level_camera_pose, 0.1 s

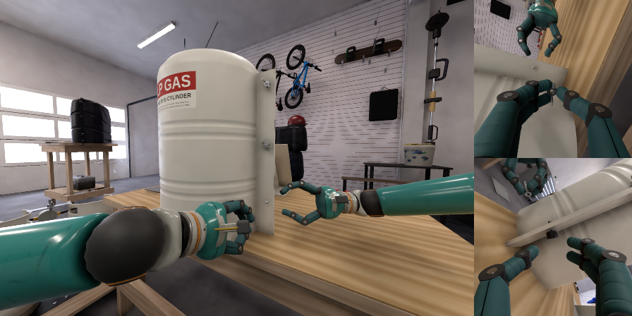R 144 150 451, -100 1 8, 2 -93 35, 40, tips 0 -29 146, 12 28 147, -12 27 146. L 19 165 347, 58 28 77, 6 92 -38, 6, tips 0 13 146, 12 -10 146, -12 -10 146. Base. Head -6 3. Camera 856, 0 5 100, 100 0 0
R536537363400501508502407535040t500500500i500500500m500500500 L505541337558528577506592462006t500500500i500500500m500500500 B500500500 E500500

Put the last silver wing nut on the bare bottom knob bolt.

R536537363400501508502406535040t500500499 L509536340558518579509595471000t500496498i500502499m500503499
